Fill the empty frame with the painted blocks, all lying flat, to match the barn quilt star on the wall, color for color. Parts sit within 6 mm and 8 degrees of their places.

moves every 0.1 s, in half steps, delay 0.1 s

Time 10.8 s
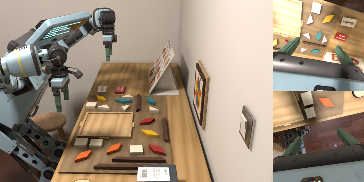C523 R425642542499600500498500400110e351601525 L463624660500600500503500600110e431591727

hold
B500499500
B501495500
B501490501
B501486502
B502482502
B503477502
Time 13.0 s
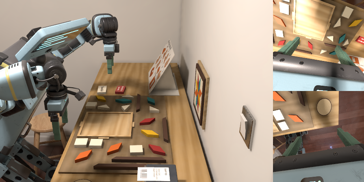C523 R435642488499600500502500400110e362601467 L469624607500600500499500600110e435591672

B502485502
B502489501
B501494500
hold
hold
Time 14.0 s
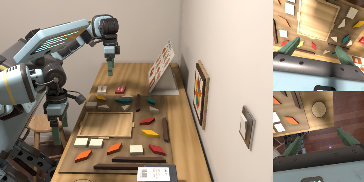C523 R437642482499600500502500400110e364601462 L470624601500600500499500600110e436591667

L505504509500494500460
L510508519500486500460
L519520537500472500460
L530534552500460500460
L533546559500456500460
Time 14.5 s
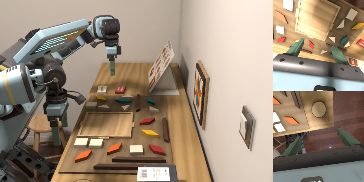C523 R437642482499600500502500400110e364601462 L473627607501600500483500599070e436593673

L535552563500454500469
L534554561500454500500
L532558562500454500500e500518543
L532564562500452500500
L533564564500452500500
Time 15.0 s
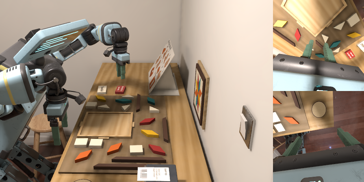C523 R437642482499600500502500400110e364601462 L483641624500600500443500582032e437599686

L535568563500454500500
L535572563500454500500
L534574561500452500500
L534572561500454500500e502528526
L533576564500454500500e501528524
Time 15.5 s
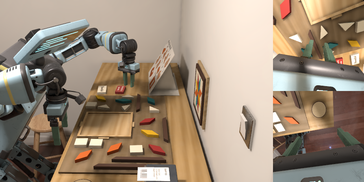C523 R437642482499600500502500400110e363601462 L493661640500600500413500549032e437607696

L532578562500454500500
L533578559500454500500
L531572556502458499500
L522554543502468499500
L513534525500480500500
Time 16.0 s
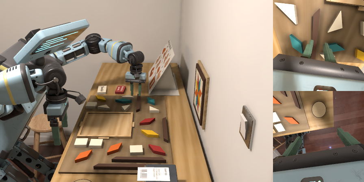C523 R437642482499600500502500400110e364601462 L501681657500600500400500510032e439617701

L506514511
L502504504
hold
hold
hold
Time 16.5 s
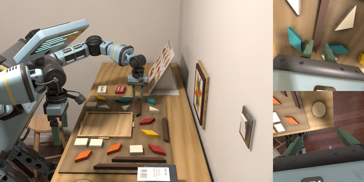C523 R437642482499600500502500400110e364601462 L503684659500600500400500504032e439618701

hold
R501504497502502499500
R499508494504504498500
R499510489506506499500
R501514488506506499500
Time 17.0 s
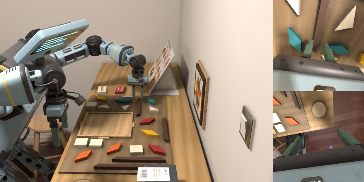C523 R437643481500600502500502400110e363603461 L503684659500600500400500504032e439618701

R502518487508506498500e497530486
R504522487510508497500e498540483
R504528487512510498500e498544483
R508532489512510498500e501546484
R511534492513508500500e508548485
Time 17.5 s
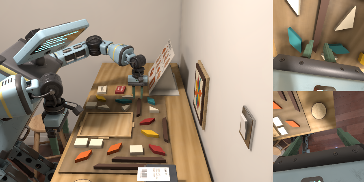C523 R437649478502599511492511401110e362613457 L503684659500600500400500504032e439618701

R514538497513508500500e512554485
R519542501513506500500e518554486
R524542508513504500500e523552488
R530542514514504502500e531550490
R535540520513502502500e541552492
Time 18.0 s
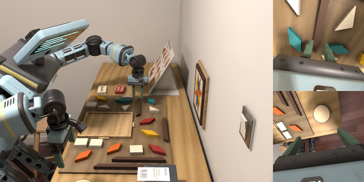C523 R443660478504597524487524404110e368627454 L503684659500600500400500504032e439618701

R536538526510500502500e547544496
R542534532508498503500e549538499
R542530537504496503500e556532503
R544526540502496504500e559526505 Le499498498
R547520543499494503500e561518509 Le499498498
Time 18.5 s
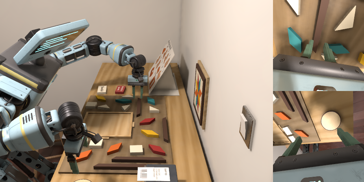C523 R453669487501595531487531406110e382638454 L503684659500600500400500504032e439618701

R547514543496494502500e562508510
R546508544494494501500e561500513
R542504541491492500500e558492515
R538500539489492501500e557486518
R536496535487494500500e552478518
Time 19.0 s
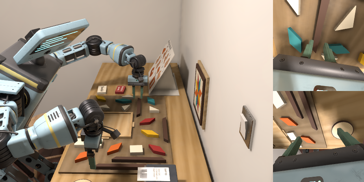C523 R465672498497597526493526404110e399637458 L503684659500600500400500504032e439618701

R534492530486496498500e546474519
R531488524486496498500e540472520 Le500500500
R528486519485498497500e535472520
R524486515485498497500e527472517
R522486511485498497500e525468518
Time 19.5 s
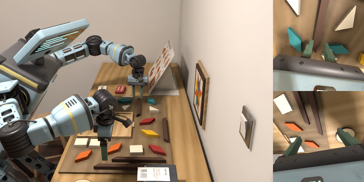C523 R474669505498599512497512401110e409629463 L503684659500600500400500504032e439617701

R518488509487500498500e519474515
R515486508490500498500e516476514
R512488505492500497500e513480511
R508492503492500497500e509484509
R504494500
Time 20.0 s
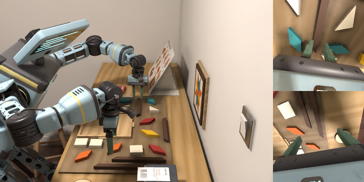C523 R478666507500600502497502400110e413623467 L503684659500600500400500504032e439618701

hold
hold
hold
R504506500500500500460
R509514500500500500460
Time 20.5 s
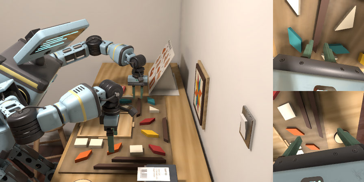C523 R479666507500600500497500400100e414623467 L503684659500600500400500504032e439618701

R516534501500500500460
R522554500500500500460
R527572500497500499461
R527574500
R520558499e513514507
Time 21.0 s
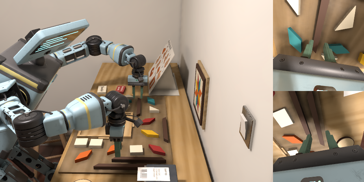C523 R485681507500600499498499400033e418628469 L503684659500600500400500504032e439618701

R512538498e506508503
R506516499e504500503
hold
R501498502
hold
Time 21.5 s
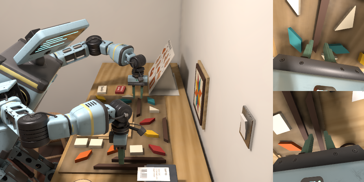C523 R486686507500600499497499400033e419628469 L503684659500600500400500504032e439618701

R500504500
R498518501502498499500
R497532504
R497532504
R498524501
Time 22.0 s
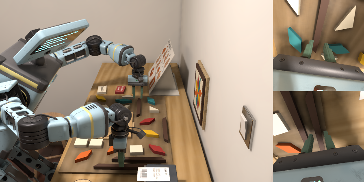C523 R486691507501600500498500400033e419631469 L503684659500600500400500504032e439618701

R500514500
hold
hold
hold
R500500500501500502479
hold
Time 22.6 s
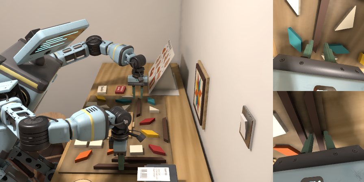C523 R486693507500600500498500400030e419631469 L503684659500600500400500504032e439618701

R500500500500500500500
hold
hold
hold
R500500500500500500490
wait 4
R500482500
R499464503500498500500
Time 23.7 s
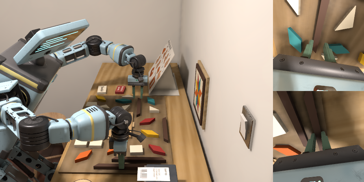C523 R486692507500600500498500400018e419631469 L503684659500600500400500504032e439618701

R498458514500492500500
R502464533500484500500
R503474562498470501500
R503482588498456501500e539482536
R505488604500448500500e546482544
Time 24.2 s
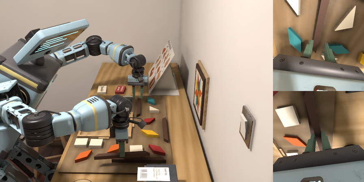C523 R486683520500600500520500402018e424627474 L503684659500600500400500504032e439618701

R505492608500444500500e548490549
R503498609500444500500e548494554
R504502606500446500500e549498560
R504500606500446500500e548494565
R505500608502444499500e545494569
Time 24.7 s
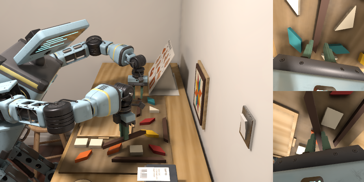C523 R487682549500600499566500425018e438625490 L503684659500600500400500504032e439618701

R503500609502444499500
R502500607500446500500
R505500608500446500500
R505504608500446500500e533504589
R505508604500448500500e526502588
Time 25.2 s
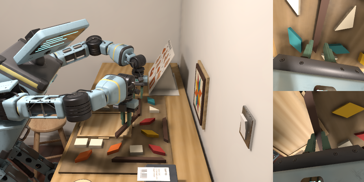C523 R489683579499600500595500469018e449626512 L503684659500600500400500504032e439618701

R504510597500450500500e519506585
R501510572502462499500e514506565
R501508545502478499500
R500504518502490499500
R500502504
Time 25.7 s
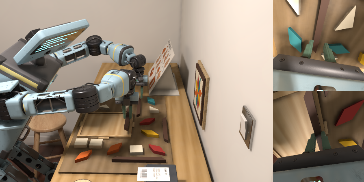C523 R489685595500600500600500498018e452627527 L503684659500600500400500504032e439618701

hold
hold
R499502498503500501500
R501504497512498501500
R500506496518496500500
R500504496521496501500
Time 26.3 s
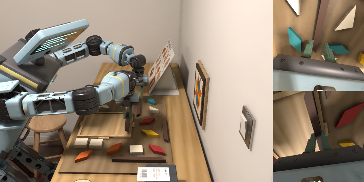C523 R489686595500600508600500500018e452629523 L503684659500600500400500504032e439618701

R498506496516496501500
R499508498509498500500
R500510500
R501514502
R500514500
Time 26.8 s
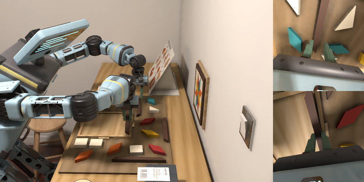C523 R489688595499599515600501501018e451632519 L503684659500600500400500504032e439618701

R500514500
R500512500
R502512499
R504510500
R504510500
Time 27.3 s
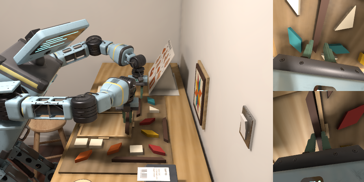C523 R489691595499599515600501501018e451634519 L503684659500600500400500504032e439618701

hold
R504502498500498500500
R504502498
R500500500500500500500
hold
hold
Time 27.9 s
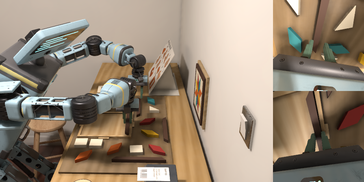C523 R489691595499599516600501501018e451634519 L503684659500600500400500504032e439618701

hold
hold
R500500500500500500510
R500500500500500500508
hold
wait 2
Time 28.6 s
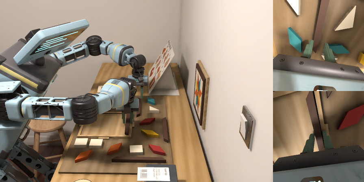C523 R489691595499599516600501501026e451634519 L503684659500600500400500504032e439618701

hold
E507499
E530495
E560491
E584487
E589486
E572488
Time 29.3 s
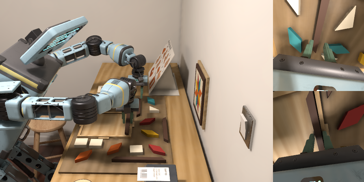C523 R489691595499599516600501501026e451634519 L503684659500600500400500504032e439618701

hold
hold
hold
hold
hold
hold
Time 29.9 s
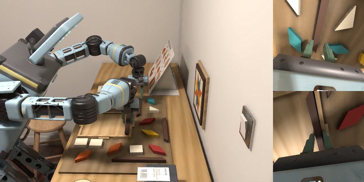C523 R489691595499599516600501501026e451634519 L503684659500600500400500504032e439618701

hold
R502490500500498500506
R504478496498500500500
R504472486498506500500
R505474474498516502500
R510478448496532504500
R514482424496546506500
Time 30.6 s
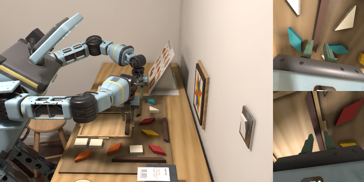C523 R490685591499599515600502492032e450631515 L503684659500600500400500504032e439618701

R515490409494554506500e480484443
R517496407494556508500e478488445
R517498409494556506500e478492449
R517500407494556506500e476496449
R517500407494556506500e479496457
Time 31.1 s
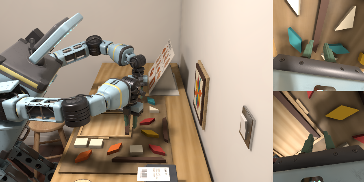C523 R495684566500600510583506445032e444629500 L503684659500600500400500504032e439618701

R517500405494558504500e477494455
R517500407494556502500
R515502409494556504500
R517498407494556502500
R517504407494556502500
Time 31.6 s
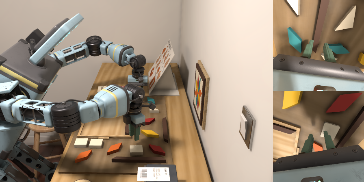C523 R499683541500600505542505409032e438628489 L503684659500600500400500504032e439618701

R517508409494556502500e481498473
R515512417494552502500e483498479
R512510438496538500500e488500484
R507508462498522500500
R504502484498510498500
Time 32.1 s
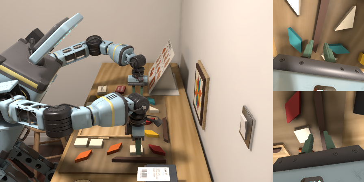C523 R503686520500600501500501400032e434629484 L503684659500600500400500504032e439618701

hold
hold
hold
R500518500
R502534500
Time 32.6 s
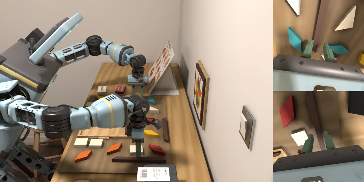C523 R503686519500600500497500400032e434629484 L503684659500600500400500504032e439618701

R500534500
R500524500
R500512500
hold
hold
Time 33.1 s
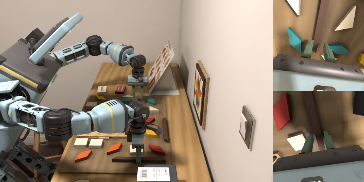C523 R503693519500600500497500400032e434632484 L503684659500600500400500504032e439618701

R500502500500500502480
hold
R500500500
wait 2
R500500500500500500492
hold
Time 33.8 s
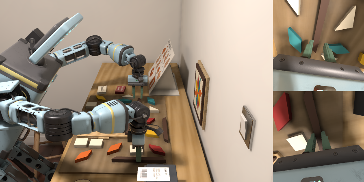C523 R503693519500600500497500400018e435632484 L503684659500600500400500504032e439618701

hold
R500482500
R498464502
R490458512
R479466525
R461474547e490482494
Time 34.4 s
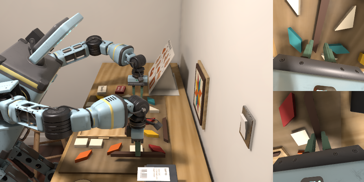C523 R501685522500600500497500400018e434629484 L503684659500600500400500504032e439618701

R446480568e492480494 Le500500500
R435488582e496488498
R431496584e502494504
R433498582500498500500e506492510
R433500584e510490516
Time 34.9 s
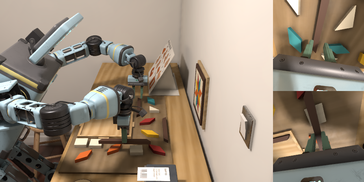C523 R484682543500600500497500400018e434625484 L503684659500600500400500504032e439618701

R433502586e517492523
R433502586e521488531
R433506582
R438510576
R456510555
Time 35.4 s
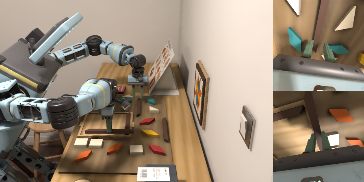C523 R466684565500600499498499400018e439623493 L503684659500600500400500504032e439618701

R471506535
R487504516
hold
hold
hold
R500502498
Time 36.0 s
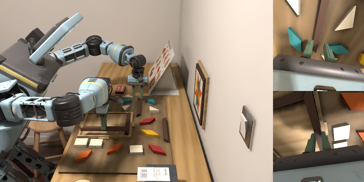C523 R462685570500600500498500400018e441624495 L503684659500600500400500504032e439618701

R500506498
R500510498
R500512498
R500512500
R500510502
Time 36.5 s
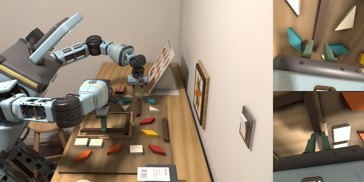C523 R462687569500600500498500400018e441625495 L503684659500600500400500504032e439618701

R500508504
R500510504
R500512502
R500512498
R500512496
